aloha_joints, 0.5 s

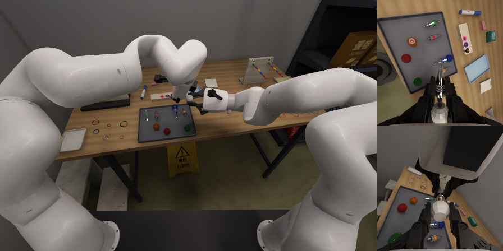R joints 49 12 -41 126 107 81 -167, 545 -24 178, 17 98 -4, 83 -13 54, 33. L joints 31 10 10 95 -29 70 133, 550 46 197, 37 25 -89, 93 -15 34, 19. Camera -24 0 644, 66 0 -75, -1 -100 0
[0.540, 0.176, 0.171, 1.658, -0.512, 1.223, 2.329, 0.21, 0.862, 0.212, -0.717, 2.193, 1.876, 1.408, -2.920, 0.37]

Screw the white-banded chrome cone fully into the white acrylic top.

[0.538, 0.178, 0.171, 1.654, -0.510, 1.225, 2.323, 0.00, 0.869, 0.218, -0.708, 2.183, 1.888, 1.397, -2.917, 0.00]
